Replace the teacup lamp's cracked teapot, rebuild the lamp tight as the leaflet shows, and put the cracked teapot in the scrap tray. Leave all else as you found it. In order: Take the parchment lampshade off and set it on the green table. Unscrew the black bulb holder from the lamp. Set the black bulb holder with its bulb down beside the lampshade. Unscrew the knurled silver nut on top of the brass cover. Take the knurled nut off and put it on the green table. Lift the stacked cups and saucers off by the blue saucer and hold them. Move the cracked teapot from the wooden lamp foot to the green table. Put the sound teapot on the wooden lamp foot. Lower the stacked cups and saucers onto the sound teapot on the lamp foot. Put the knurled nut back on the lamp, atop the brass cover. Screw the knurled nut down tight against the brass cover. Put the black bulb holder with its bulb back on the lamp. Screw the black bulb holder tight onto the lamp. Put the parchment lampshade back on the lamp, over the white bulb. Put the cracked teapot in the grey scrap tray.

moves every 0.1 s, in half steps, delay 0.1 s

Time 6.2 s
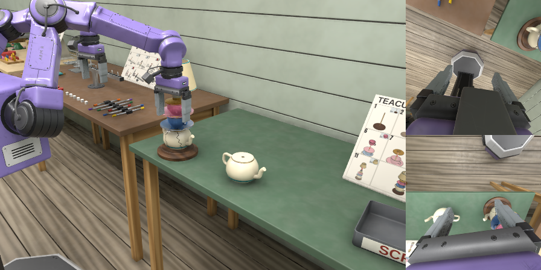C523 R477591504500600500419500559094e396513499 L399578569500600500581500441094e317530586

hold
R500496500 L500496500
R500484500e500484500 L500484500e500484500
R500468500e500468500 L500468500e500468500
R500452500e500454500 L500452500e500454500
R498440500e498450498 L498442500e500448498
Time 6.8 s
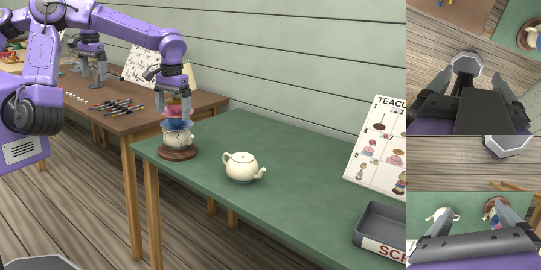C523 R477588504500600500419500559094e396509498 L399574569500600500581500441094e317525586

R500440500e498448498 L500440500e500446496
R500444500e498448498 L500444500e500448498
R500450500e500450500 L500450500e500450500
R500450500e500450500 L500450500e500450500
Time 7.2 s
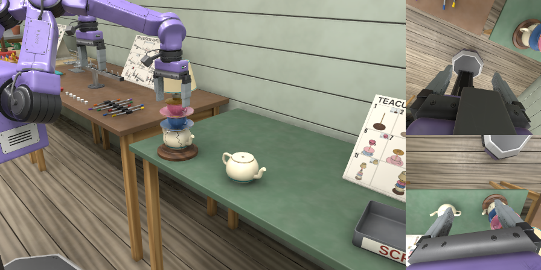C523 R477577504500600500419500559094e396499498 L399564569500600500581500441094e317516586

R500452500e500450500 L500452500e500450500
R500452500e500450500 L500450500e500450500
R498452500e500450500 L498450500e500450500
R500450500e500450500 L500450500e500450500
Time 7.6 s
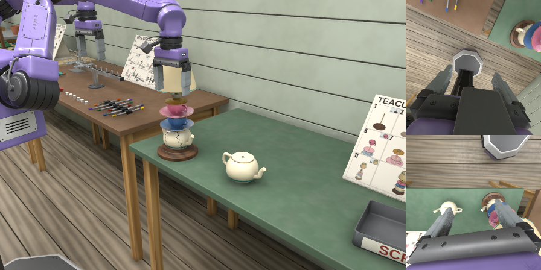C523 R477568504500600500419500559094e396490498 L399555569500600500581500441094e317507586

R500454500e500450502 L500456500e500452502
R500466500e504456504 L500468500e499460506
hold
hold
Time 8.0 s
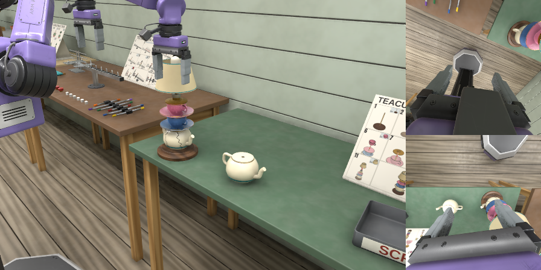C523 R477561504500600500419500559094e396482499 L399547569500600500581500441094e317499586

hold
L500498500
hold
hold
B500500499
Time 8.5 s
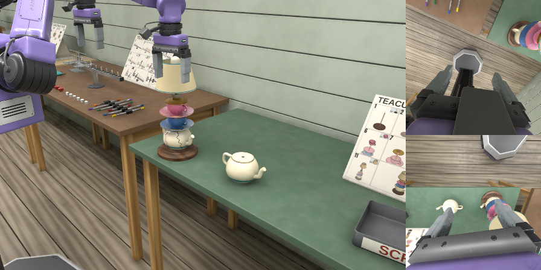C523 R477561504500600500419500559094e396482499 L399547569500600500581500441094e317499586

B500500495
B500500486
B500500475
R500500496 B500500466
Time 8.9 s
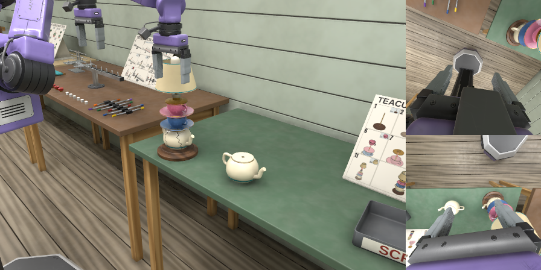C523 R478560497500600500422500563094e397482496 L403547565500600500578500437094e321499587

L502498496 B500500458
R500500496 B500500450
B500500442
L500500498 B500500435
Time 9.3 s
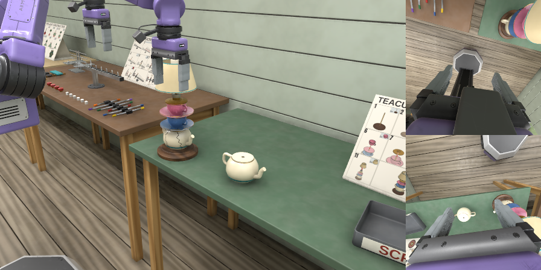C523 R478561477500600500431500573094e397482486 L413547555500600500569500427094e336499587

B500500430
B500500426
B500500422
R498498498 B500500420
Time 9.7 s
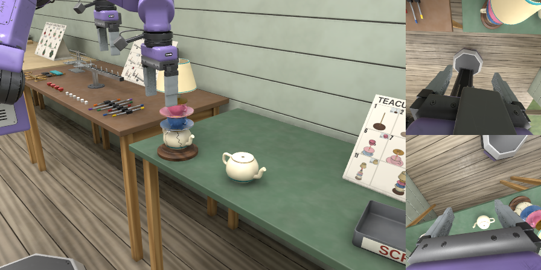C523 R472561445500600500449500586094e396482472 L426547535500600500551500414094e358499584

B500500419
B500500419
B500500419
B500500422
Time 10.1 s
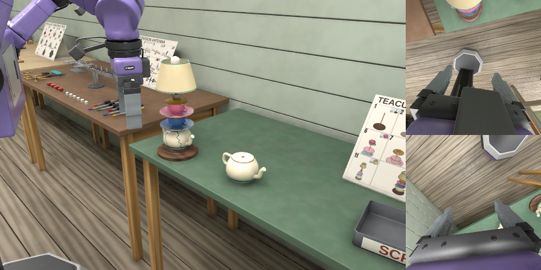C523 R455560408500600500474500597094e390482456 L435547507500600500526500403094e380499574

B500500426
B500500430
R500500502 B500500435
B500500442
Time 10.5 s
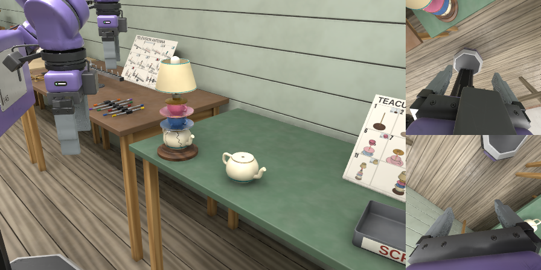C523 R438561387500600500492500600094e382482445 L437547488500600500507500400094e398499562

B500500450
B500500458
R502498502 B500500467
B500500476
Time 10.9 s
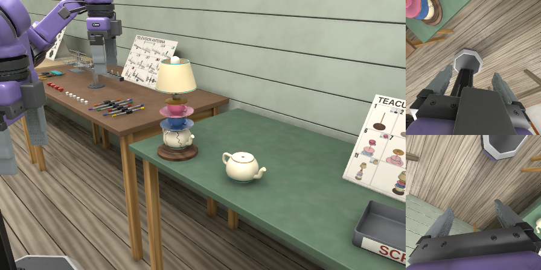C523 R424561373500600500506500600094e376482438 L436547474500600500494500400094e407499552

L502500504 B500500485
R502500504 B501500494
B509500499
B522500501
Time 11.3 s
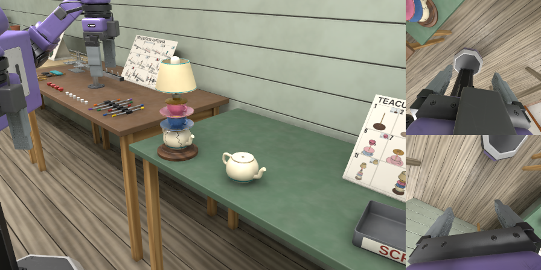C523 R422560371501600500508500600094e376482437 L436547471500600500492500400094e410499550

L506502501 B536500501
B548500501
B556500500
B560500500
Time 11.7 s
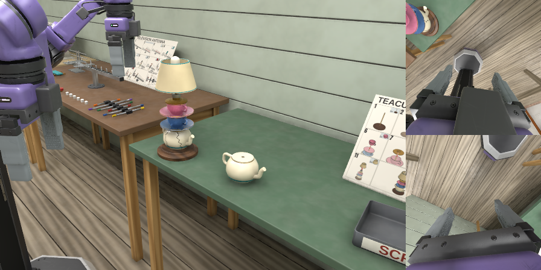C523 R442561370500600500508500600094e395482436 L456547470500600500492500400094e429499549

B559500500
R498498500 B554500500
B546500500
B535500500
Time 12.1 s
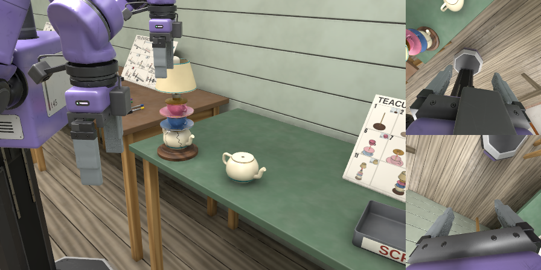C523 R466561368500600500508500600094e419482434 L480547468500600500492500400094e452499547

B521500500
B507500502
B500500507
B499500516
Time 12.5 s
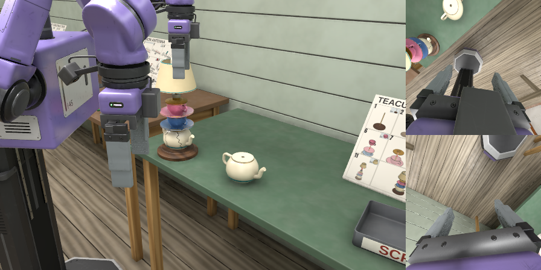C523 R472561368500600500507500600094e424482434 L485547468500600500492500400094e457499547

B500500527
R508502503 L508502503 B500500537
B500500545
B500500553
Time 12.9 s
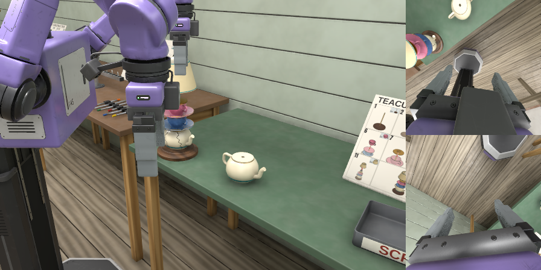C523 R483561378500600500497500600094e429482438 L487547479500600500503500400094e450499555

B500500560
R498498502 B500500566
R502500502 L500500502 B500500571
B500500576
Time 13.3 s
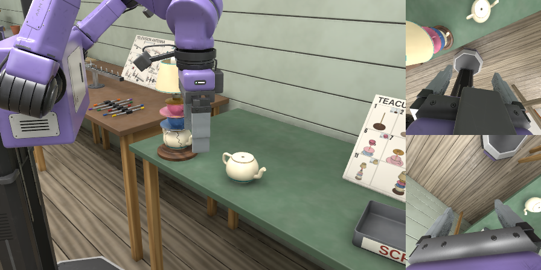C523 R501561400500600500478500598094e437482449 L485547500500600500522500402094e435499567

B500500579
R498498502 L498500502 B500500581
B500500581
B500500581
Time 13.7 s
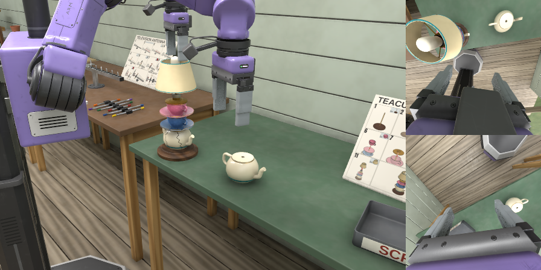C523 R518560432500600500455500589094e443482464 L478547525500600500545500411094e413499578

B500500579
B500500576
B500500572
B500500567
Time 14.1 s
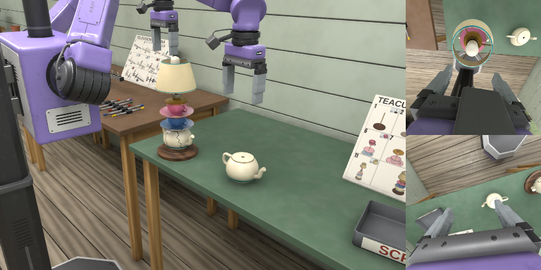C523 R526561465500600500436500577094e446482479 L466547546500600500564500423094e391499583

B500500560
R500500498 B500500553
B500500546
B500500537
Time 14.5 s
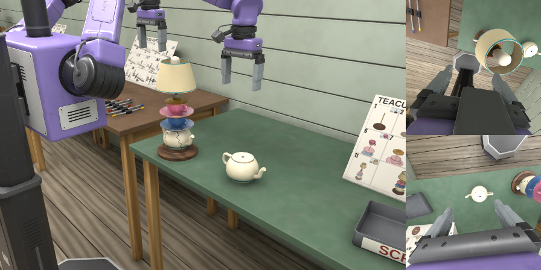C523 R527560489500600500424500565094e446482489 L454547559500600500576500435094e374499583

R500500498 B500500527
L502500498 B500500518
R500500496 L502500496
R500500496
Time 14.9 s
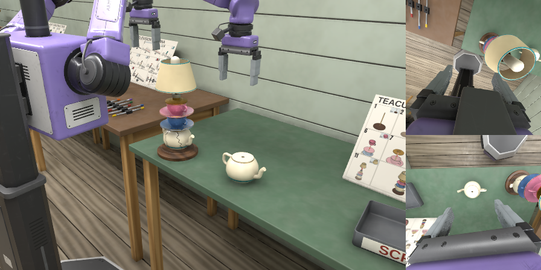C523 R526560497500600500420500561094e446482493 L450547563500600500580500439094e368499583

hold
hold
hold
hold
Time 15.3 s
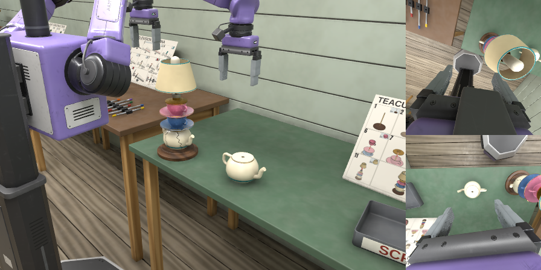C523 R526561497500600500420500561094e446482493 L450547563500600500579500439094e368499583

hold
Le494480483
Le492466469
Le491458459
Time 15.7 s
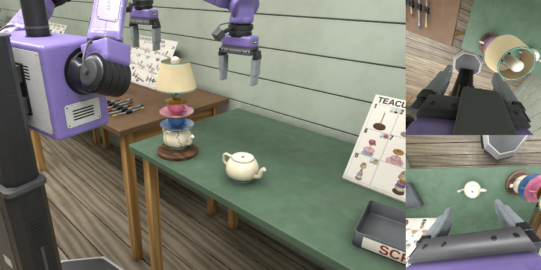C523 R526561497500600500421500561094e446482493 L450547563500600500579500439094e368497580

R499498508500498500460 L500500502502500498481e490466465
R499494526500494500460 L503500508507502493500e488478480
R498488548500490500460 L508502521514506486500e480488496
R498484566500488500463 L510504533521508478500
